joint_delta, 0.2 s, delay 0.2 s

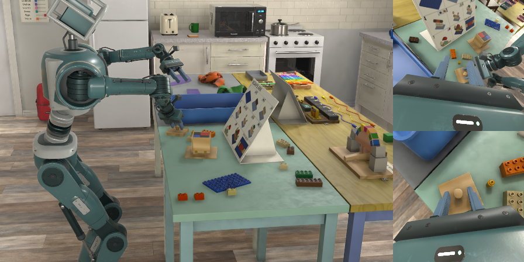R joints 86 -8 -117 75 -125 35 60, 489 202 38, 41 50 -77, 76 -64 -1, 41. L joints 66 72 -59 94 -58 57 -48, 529 288 250, 42 -71 -56, -86 -51 0, 42. Torso joints 385. Base. Camera 82 -2049 797, 21 92 -32, 98 -22 1

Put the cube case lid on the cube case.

R500500500500500500499474 B500500500
